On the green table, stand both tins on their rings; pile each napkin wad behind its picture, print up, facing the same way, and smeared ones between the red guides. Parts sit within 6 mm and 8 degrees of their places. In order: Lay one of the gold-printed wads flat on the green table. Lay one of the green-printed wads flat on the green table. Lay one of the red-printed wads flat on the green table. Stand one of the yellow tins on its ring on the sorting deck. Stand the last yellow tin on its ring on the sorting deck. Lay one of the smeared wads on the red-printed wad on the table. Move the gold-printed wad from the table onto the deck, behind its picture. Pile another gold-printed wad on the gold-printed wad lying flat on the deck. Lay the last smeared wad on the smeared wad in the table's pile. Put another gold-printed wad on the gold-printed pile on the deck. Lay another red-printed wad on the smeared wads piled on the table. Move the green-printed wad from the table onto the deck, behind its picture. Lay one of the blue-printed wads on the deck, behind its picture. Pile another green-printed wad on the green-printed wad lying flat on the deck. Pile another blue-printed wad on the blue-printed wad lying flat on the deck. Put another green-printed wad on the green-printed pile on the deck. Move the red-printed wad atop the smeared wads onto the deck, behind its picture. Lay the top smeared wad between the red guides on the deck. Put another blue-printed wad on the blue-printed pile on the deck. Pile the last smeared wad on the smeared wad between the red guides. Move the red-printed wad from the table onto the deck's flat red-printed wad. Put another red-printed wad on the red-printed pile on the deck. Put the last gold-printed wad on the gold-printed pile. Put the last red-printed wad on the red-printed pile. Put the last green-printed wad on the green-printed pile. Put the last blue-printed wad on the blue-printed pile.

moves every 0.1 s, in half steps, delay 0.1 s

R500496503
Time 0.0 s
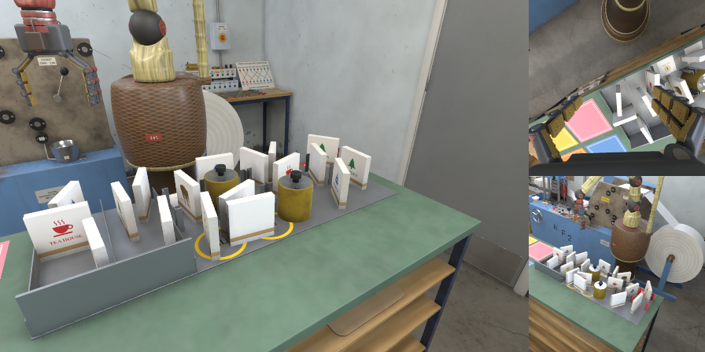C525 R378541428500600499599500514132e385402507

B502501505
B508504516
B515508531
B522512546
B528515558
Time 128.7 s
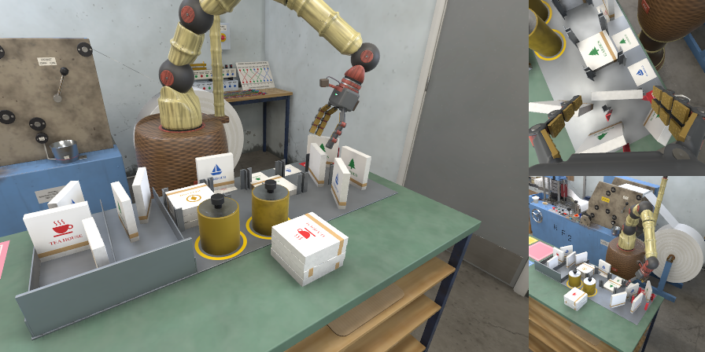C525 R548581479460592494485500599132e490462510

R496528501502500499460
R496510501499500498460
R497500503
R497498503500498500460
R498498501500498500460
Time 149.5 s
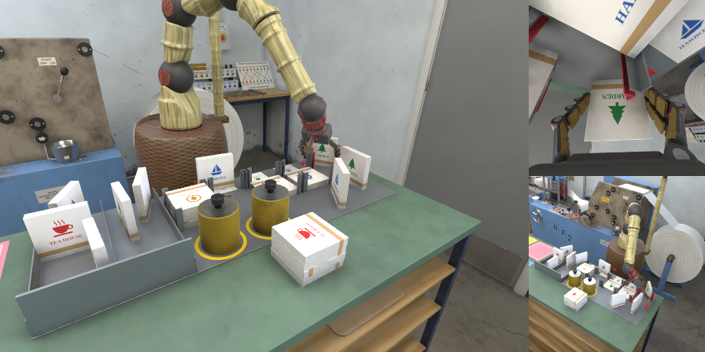C525 R556604508527576559409500541104e477471500

R496480501
R496450498500502500500
R493418495501504504500
R483396488504510515500
R473390476508520529500
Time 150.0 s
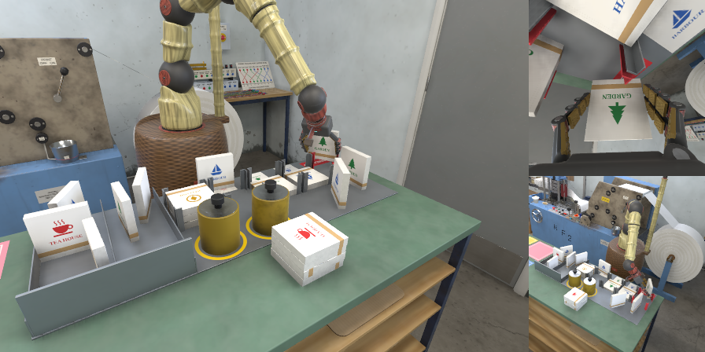C525 R555594507527577558410499543103e472465503

R457416460511534548500
R443450446513546564500
R438478439513552570500
R438490437508554571500
R437494441504554572500
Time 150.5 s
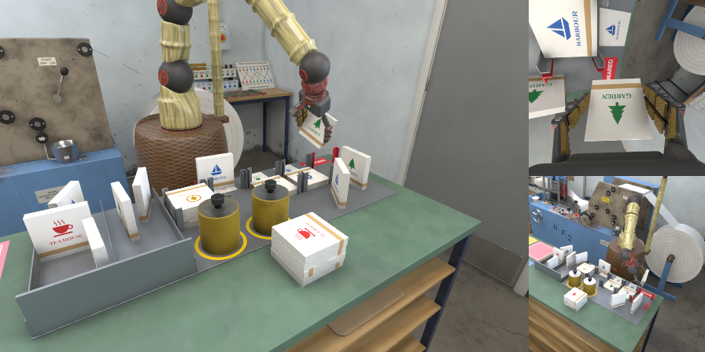C525 R545576498515580559434464566103e466456501

R435494442500554570500
R437496441495554571500
R437496441493554570500
R437498441490554570500
R435500439487554570500
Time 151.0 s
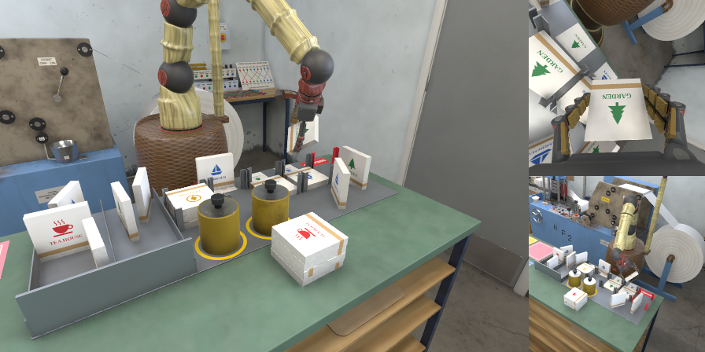C525 R528575480491581558515443581103e468457492

R435506439485554571500
R435518439483552571500
R444540447481544562500
R454558460483534549500
R470548476487522531500
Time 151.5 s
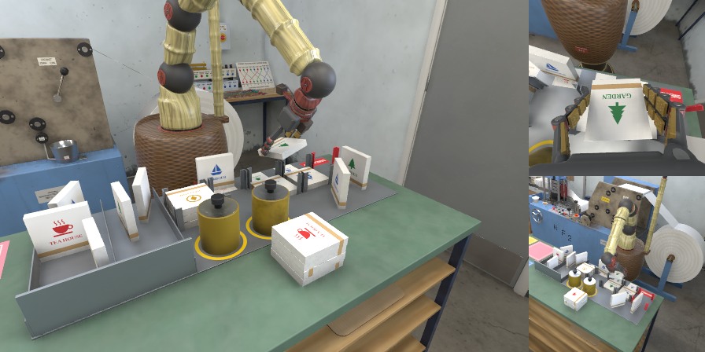C525 R513578465471577557573479565103e472464482

R483526488491510515500
R490508498
R494502502498500501500
R497498500
hold
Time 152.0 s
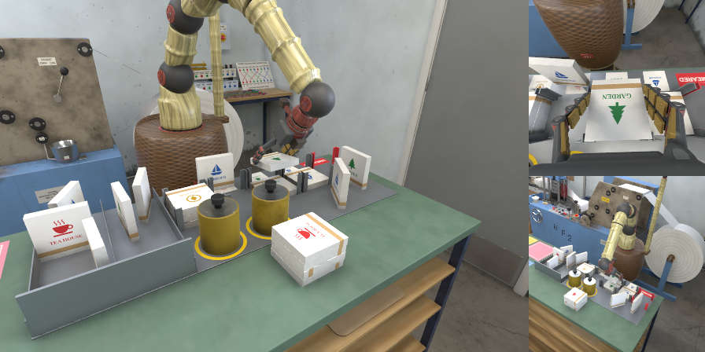C525 R508587460464575556584499555103e474469478

hold
hold
hold
R494496502
hold
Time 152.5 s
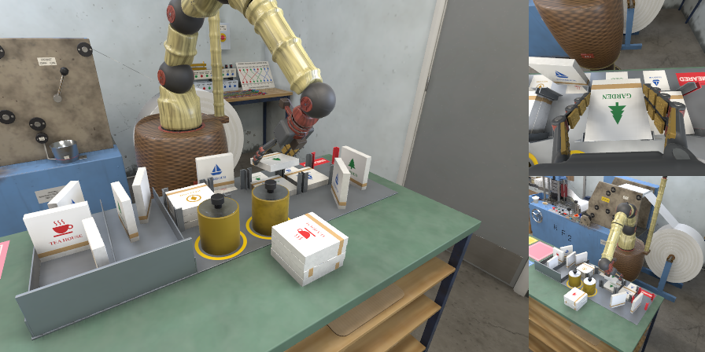C525 R508587460464575556584500555103e474469478

hold
hold
R497500500502502499500
R499506498
R497516500500502500500
R498528501
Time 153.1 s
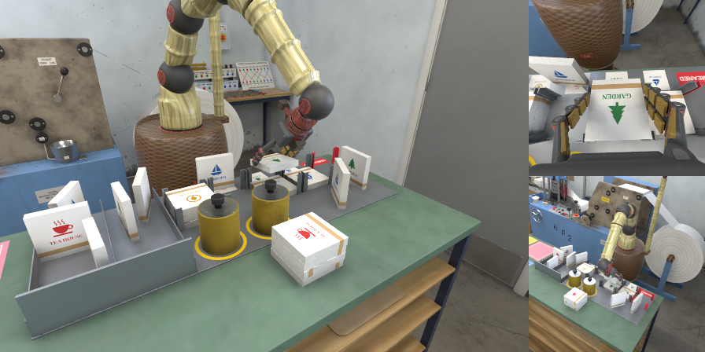C525 R508589460465574557584499554103e474469477

R498542501
R497552503
R497548503
R497536503499500498515
R496520501
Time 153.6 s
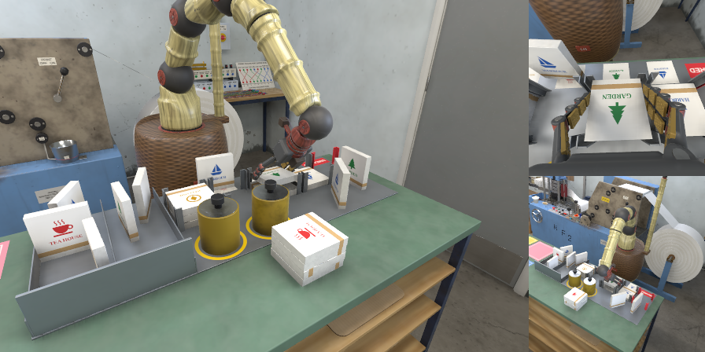C525 R508601460464574557584500554103e478476474

R496508501
hold
hold
hold
hold
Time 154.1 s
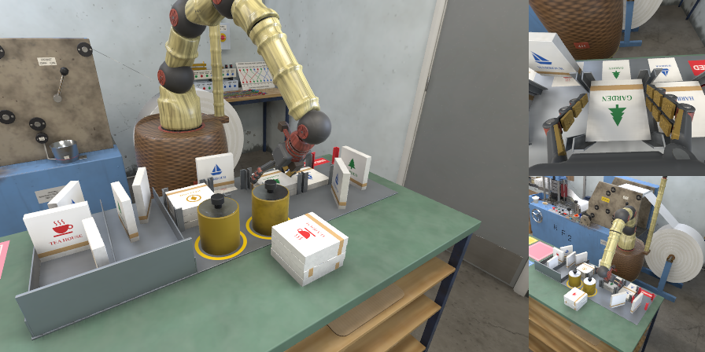C525 R508603460465575556584499554118e478478473

hold
hold
R498486501
R496470501
R486442499500502500500
R468422498500502500514
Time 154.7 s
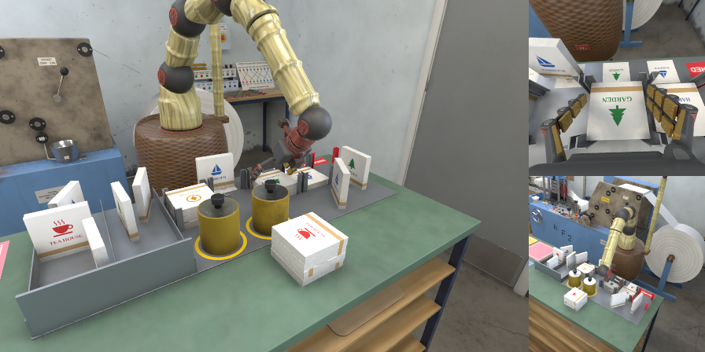C525 R508600460465575557584499554118e477476474

R431426494503506500500
R396442492504508502500
R372454488504510502500
R367456489503510503500
R377460491503508503500
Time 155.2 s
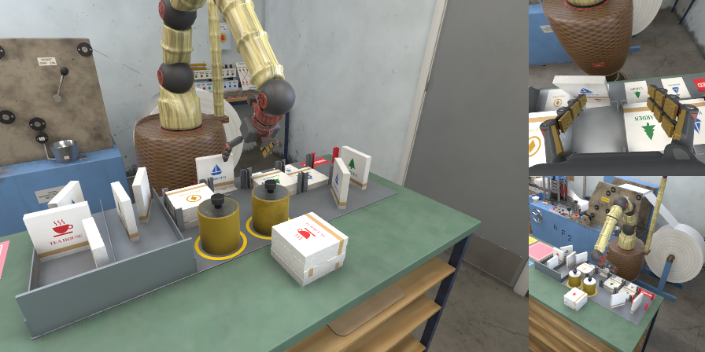C525 R484584458469574560588498547121e461462477

R398466492503506503500
R435478496503504503500
R466488499
R487494500
hold
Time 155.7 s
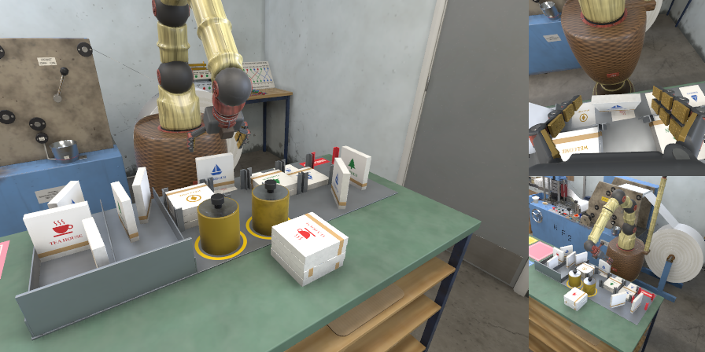C525 R465578456471573563590499543132e448455479

hold
R496502501
R494510499500498503500
R494526499
R496544501
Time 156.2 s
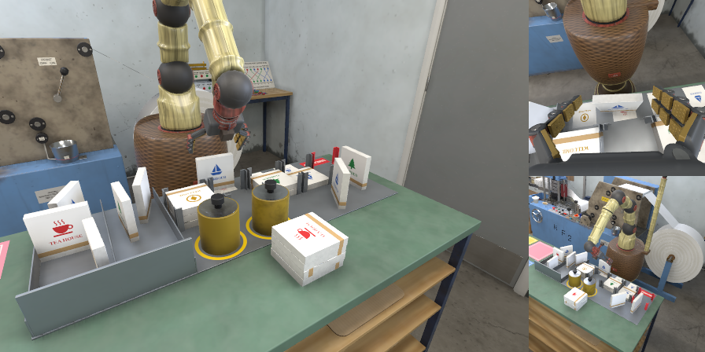C525 R464579456469572562590500544132e448455478

R497552503
R498550501500500500460
R498532501499500498460
R497514503499500498460
R497502503
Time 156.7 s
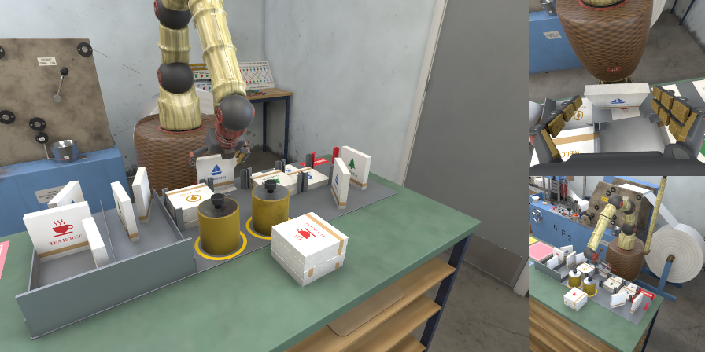C525 R465591456469572563590500544132e451462472

R497498503500500500460
R497498500500500500460
R497498500500500500460
R497498500500500500490
R497498503500500500490
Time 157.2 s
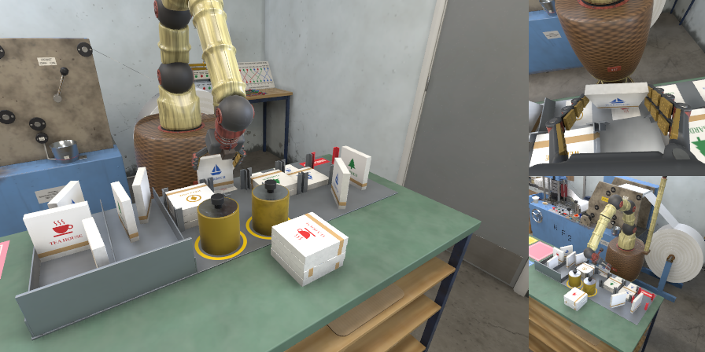C525 R464591456469572563590500544111e452462472

R497500503499500498490
R497500503499500498490
R497500503500500500490
R497500503500500500490
hold
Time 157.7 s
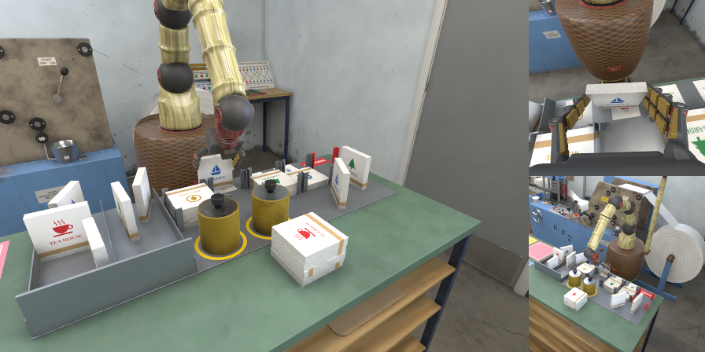C525 R464591456469572562590500544107e452462472

hold
R497500503500500500490
R497500503500500500490
R497500503500500500490
hold
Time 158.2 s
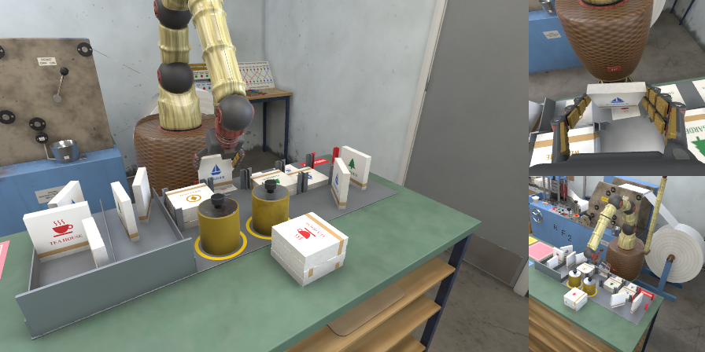C525 R464591456469572562590500544104e451462472

hold
R497494503
R497484503
R498456501
R500424497500500497500
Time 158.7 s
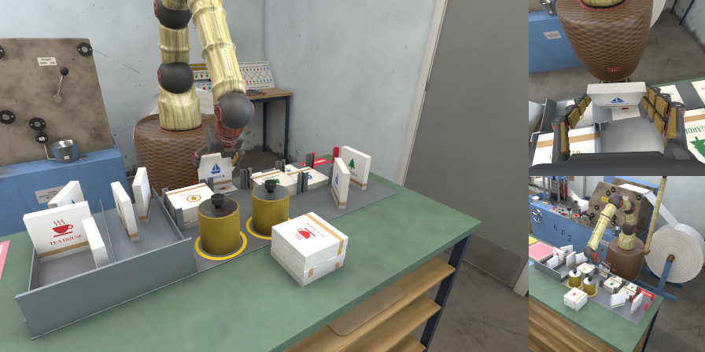C525 R464589456469572563590500544103e451461473

R509390482498496488500
R519368466500490477500
R541378436498482460500
R559406408496474444500
R567442392492468437500
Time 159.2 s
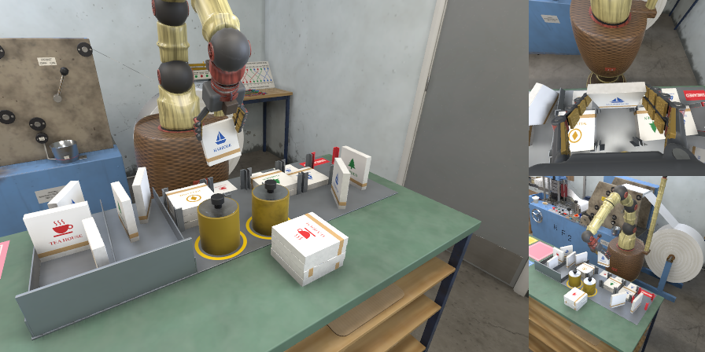C525 R471560446481579558582481553103e444448483

R567468389488466435500
R567482392483466434500
R568488393480466434500
R568498393476464435500
R570514392471464436500
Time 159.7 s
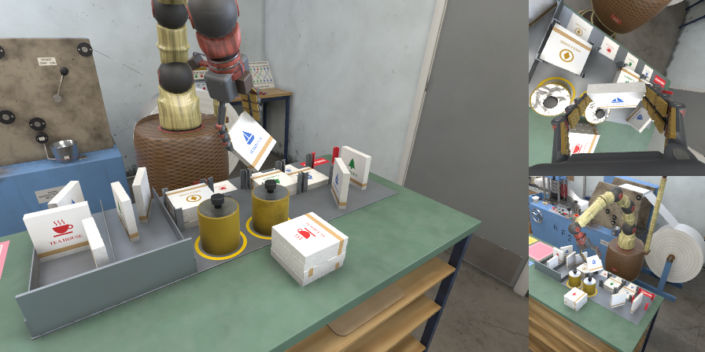C525 R490553417514587547539452579103e442451475

R570542392467466440500
R570572392464466439500
R570594389459466440500
R568600391457468440500
R558588407460474450500
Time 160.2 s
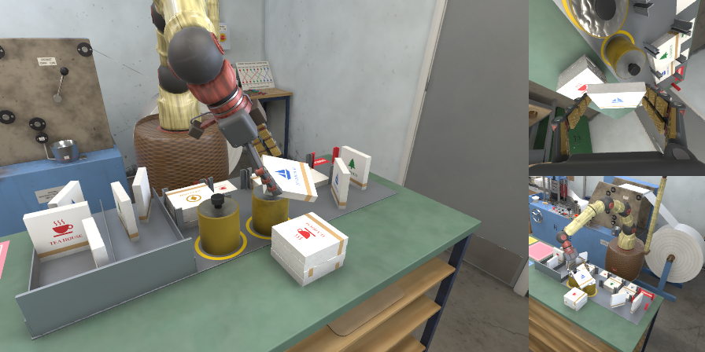C525 R510570387548582531485473595103e444467458

R543566426466482461500
R527538457475492476500
R513520481487498487500
R503504495493500495500
R500502500
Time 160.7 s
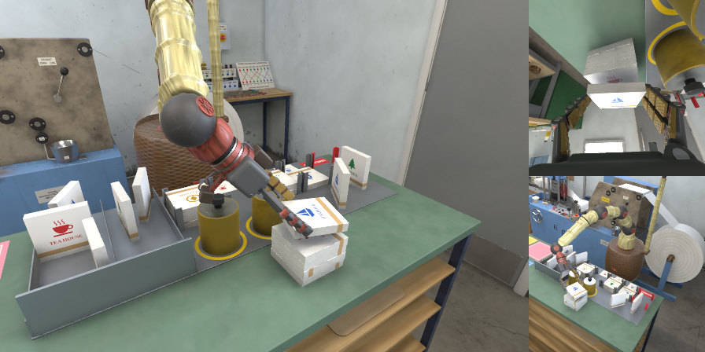C525 R518582373564573521469499595103e444482448

hold
hold
hold
hold
R501496504
R502496506
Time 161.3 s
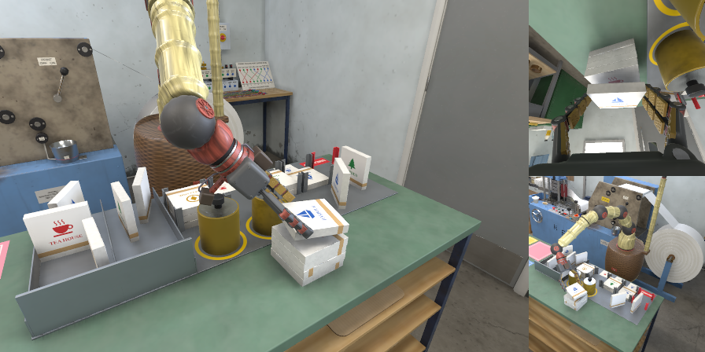C525 R518583372565573521469500595103e444483447

hold
hold
hold
R497500503497500500500
R496506501496500501500
R496516501
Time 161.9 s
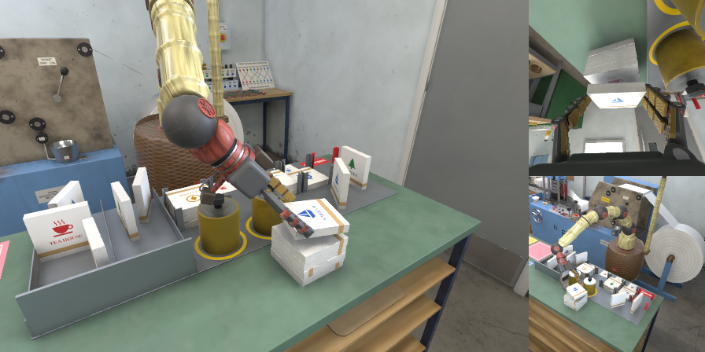C525 R519583373565574520469500595103e444483448

R498522501500500500529
R500520503500500500500
R500510503
R500500503
hold
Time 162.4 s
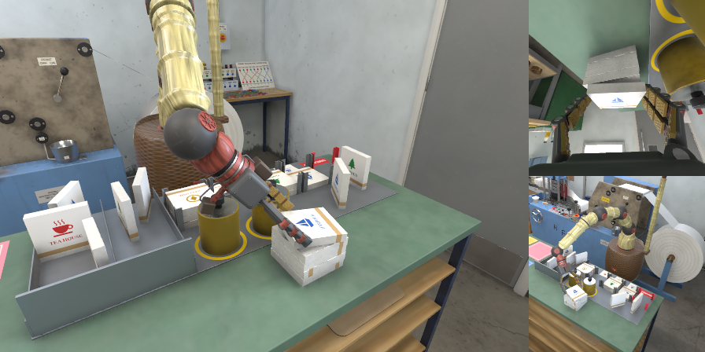C525 R518589373564574520469501595103e445485447

hold
hold
hold
hold
hold
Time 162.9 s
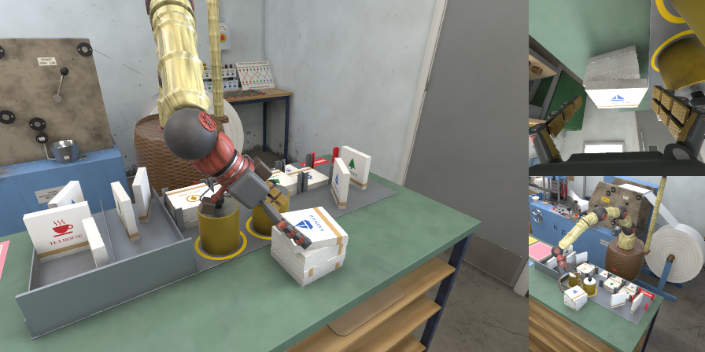C525 R518589373564574520469501595132e445485447

R500484503501504502500
R501472504505508506500
R504464505511520517500
R509466505520534528500
R515474506525548537500
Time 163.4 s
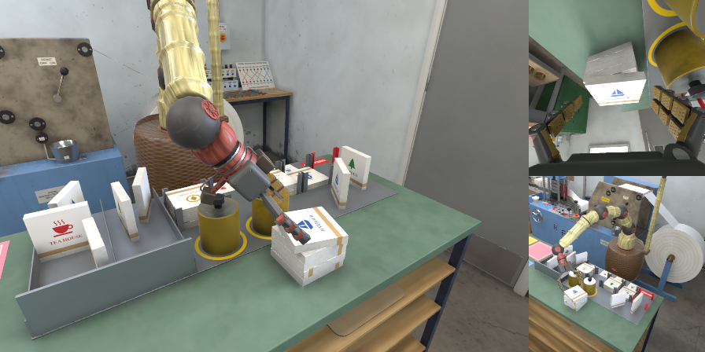C525 R518585373561577518477495597132e445481449

R515488509527558543500
R516494507524564545500
R515492506520566543500
R513490507516566541500
R512490508511568540500
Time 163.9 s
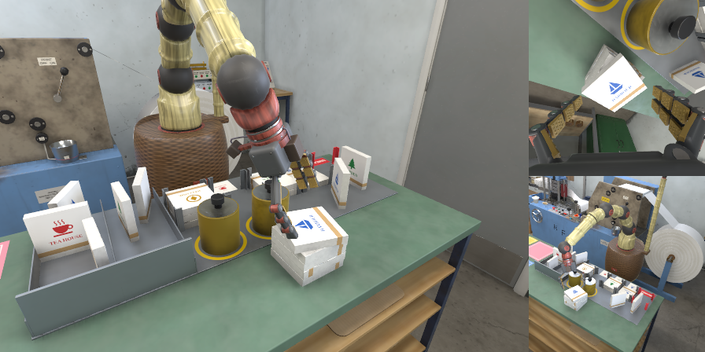C525 R523581374537592511536475590132e455475454

R513490507506572539500
R513492507502572537500
R512492506500564531500
R508492504497552525500
R503494503497532515500
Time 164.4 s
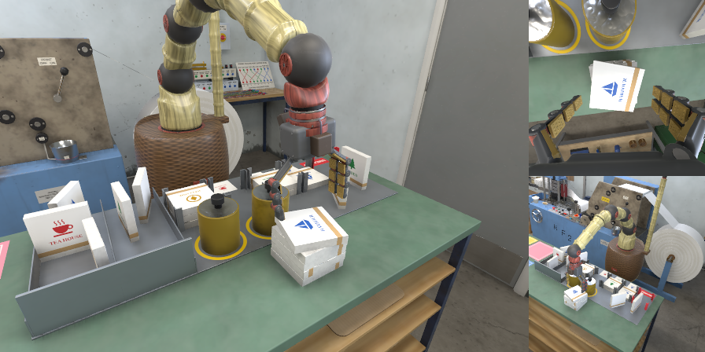C525 R527580376509600502588492546132e466475458

R498494504498516507500
R497496503500506503500
hold
hold
hold
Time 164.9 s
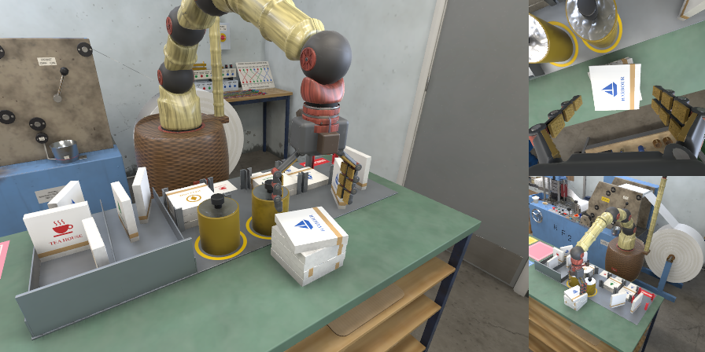C525 R528579376501600500595500531132e469477458

hold
hold
R496494501
R493494501
hold
hold
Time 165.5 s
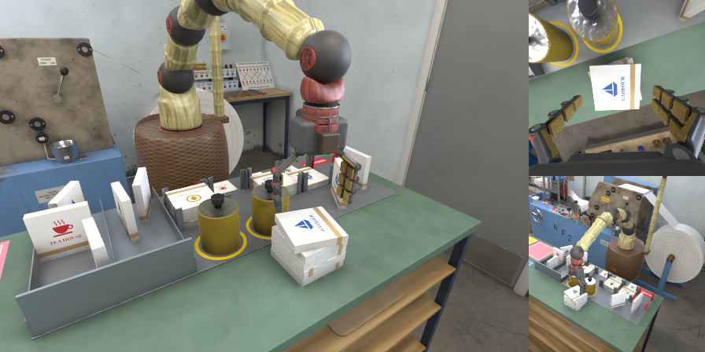C525 R527579376501600500595499531132e469477459

hold
R497502500
R497508500
R496524501
R496538501
R496546501
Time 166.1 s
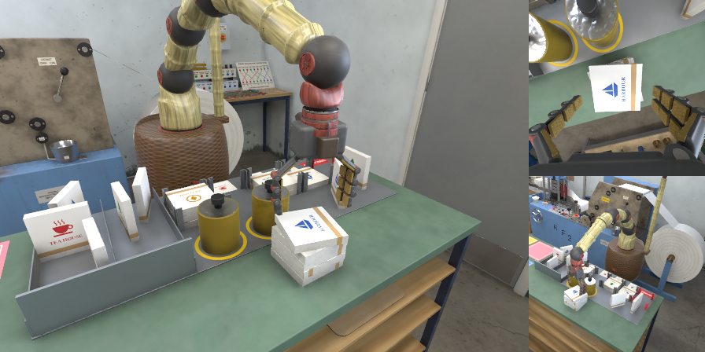C525 R527582376501600500595499531132e469478458

R498544501499500498460
R498530501499500498460
R497512503500500500460
hold
hold
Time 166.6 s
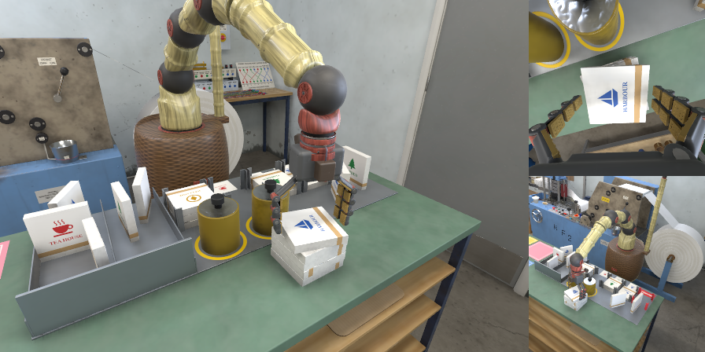C525 R527592376501600500595499531132e471482456

R497496500499500498460
R497498500499500498460
R496496501500500500460
R497498503500500500490
R497498503500500500490
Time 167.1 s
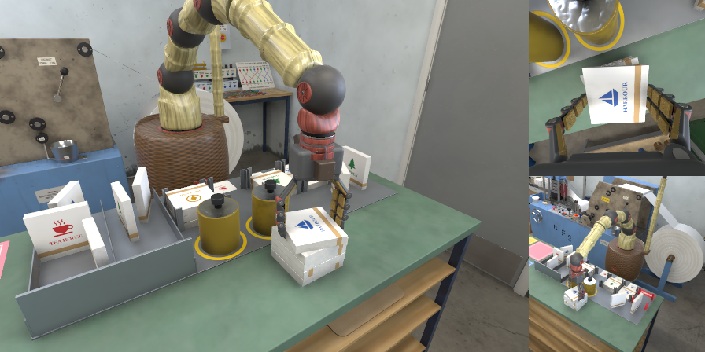C525 R527592376501600500595499531110e470482456

R497498503500500500490
R497498503500500500490
R496498501500500500490
R496498501500500500490
R497498503
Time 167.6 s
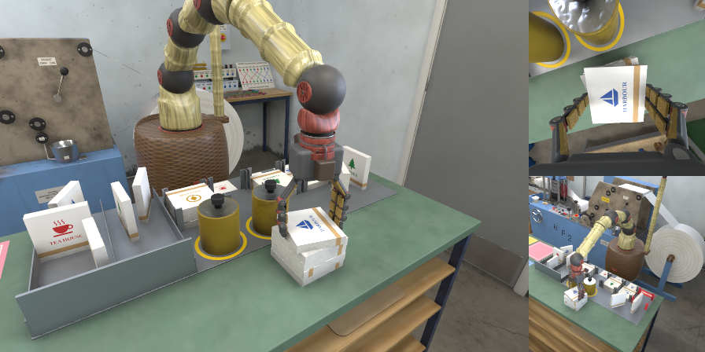C525 R527592376501600499595499531105e470482456

R498490510500496500500
R499478521500490500500
R503444549500474500490
R507414582500458500500
R508414615500442500500
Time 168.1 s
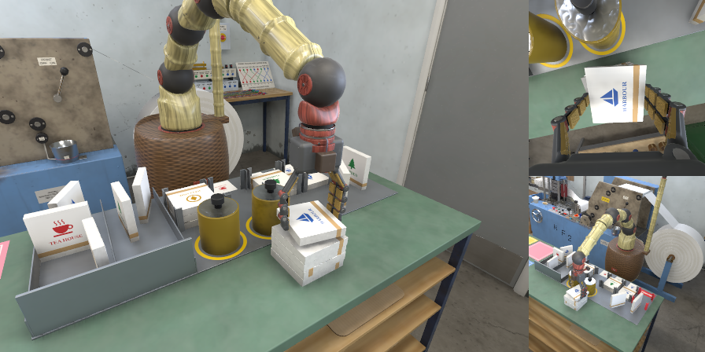C525 R528587381501600500592499540103e469476461

R510438633501432502500
R513470636503428503500
R515492632503428503500
R512504632503428500500
R513504634503430500500
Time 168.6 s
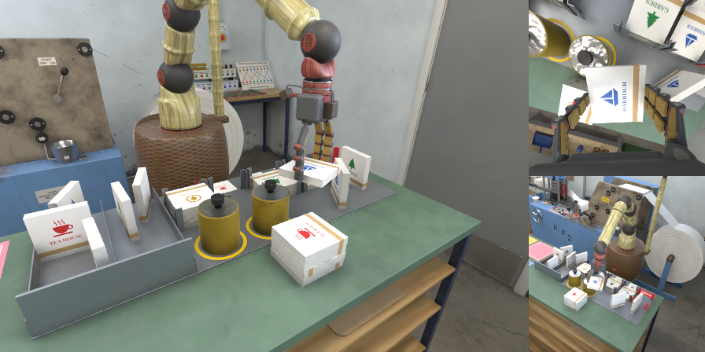C525 R532574415500600498551501586103e466456483

R511502635503430500500
R511502635503428500500
R511504635503428500500
R511506635503428500500
R511512625503434500500
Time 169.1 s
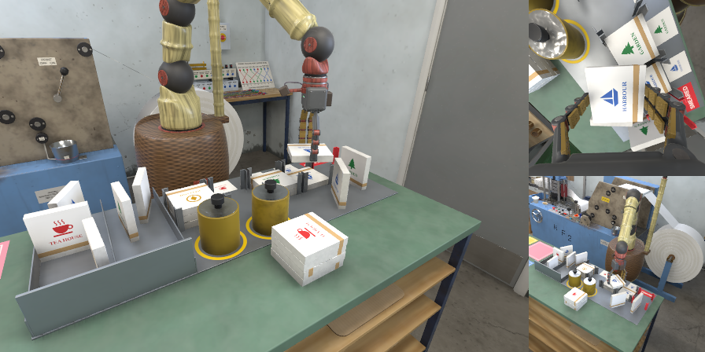C525 R535576451501600499487501599103e463448501

R509520606503444500500
R507542569502462499500
R502562537502480499500
R500552513
R498528504502498499500
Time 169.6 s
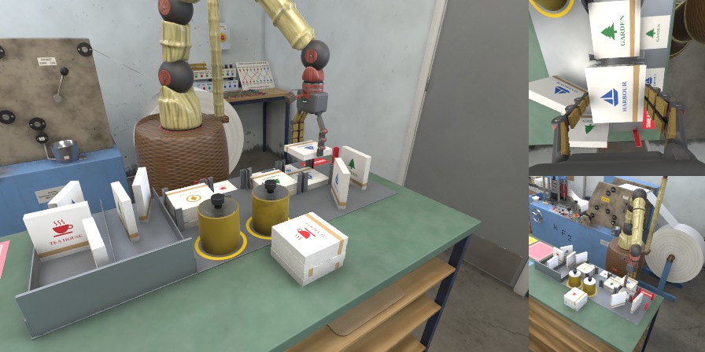C525 R538586475500600499446501584103e466448510

hold
R494498502
hold
hold
hold
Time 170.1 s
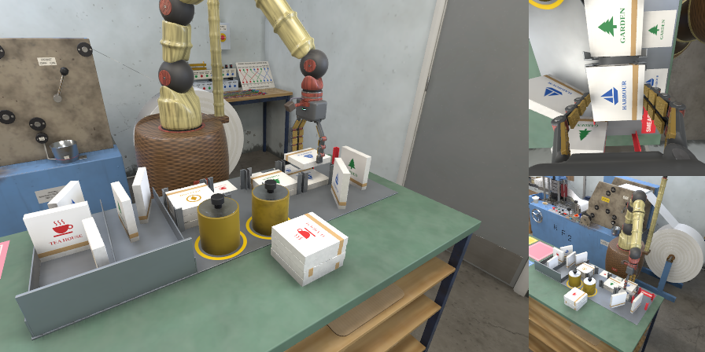C525 R538590475501600500446501584103e467450509

hold
R499496498
hold
hold
R498498501
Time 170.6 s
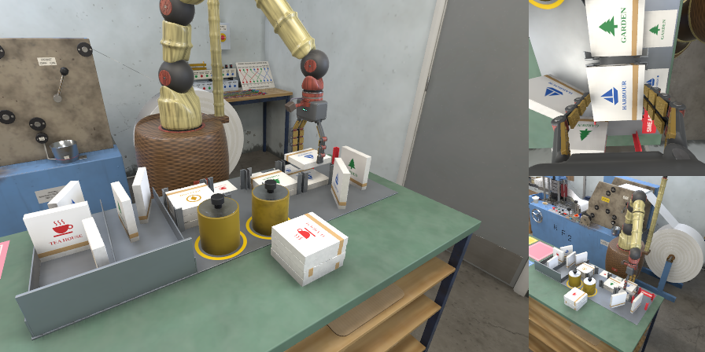C525 R538590475501600500446501584103e468450509

hold
hold
R497498503498500501500
R497502505500500503500
R498512504
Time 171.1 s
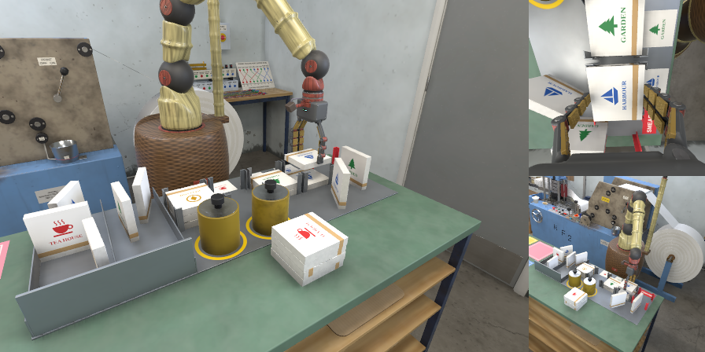C525 R538590475500600499446501584103e468450509

R498522501
R497536500
R496546501
R496542501
R497528500499500498529
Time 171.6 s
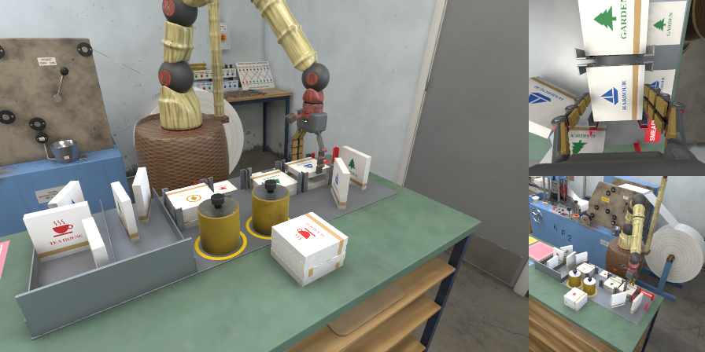C525 R538600475499600500446499584103e473454507

R496514501
R497506503
R498500501500500500500
hold
hold
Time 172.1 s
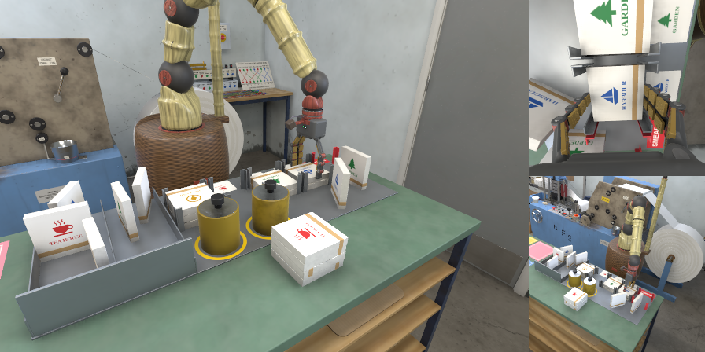C525 R538604475499600499446500584103e475457506

hold
hold
hold
hold
hold
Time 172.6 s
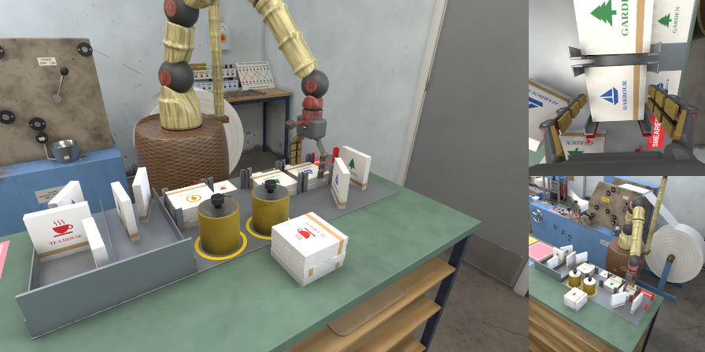C525 R538604475499600500446500584124e475457506

hold
hold
R496486501
R496472501
R497438500
R498410501
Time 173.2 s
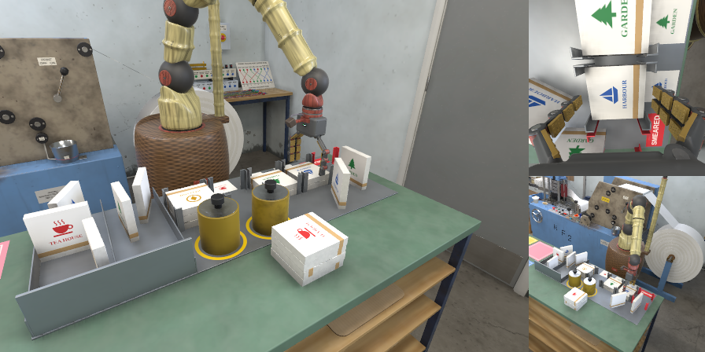C525 R538601475499600499446500584132e474455506

R507408499502502496500
R519426498507502489500
R550440495515504475500
R581444491523504461500
R604448488529506450500
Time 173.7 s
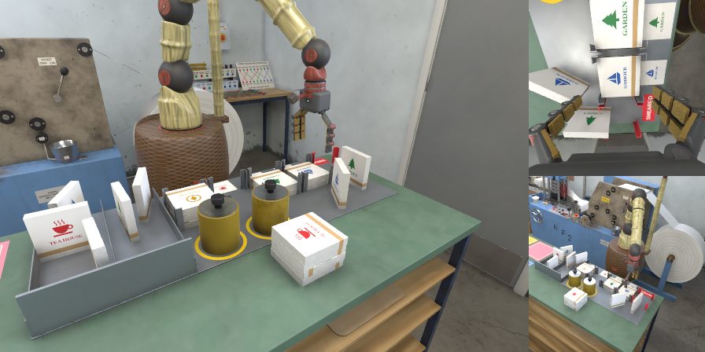C525 R542583475506600503447501585132e464447509

R614454488534508444500
R604482488531506446500
R584512489526504453500
R553522493518504468500
R525512495508504481500
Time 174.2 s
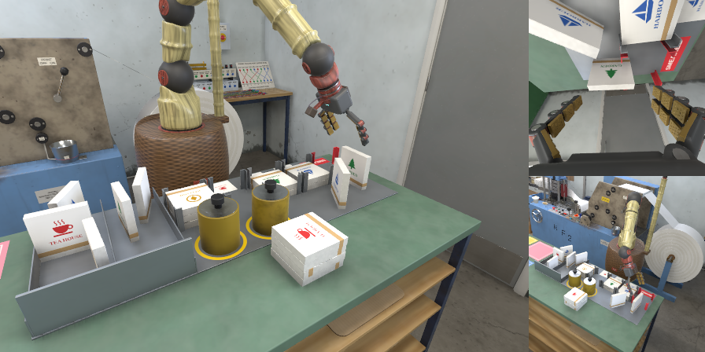C525 R571575472550582528452500588132e467454499

R506502501502502490500
hold
hold
R497498500
hold
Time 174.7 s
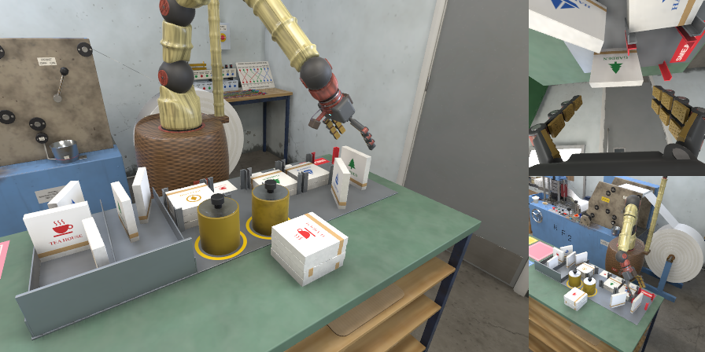C525 R575577471557576530453500588132e468458497

hold
hold
R497496503
hold
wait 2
R496500501
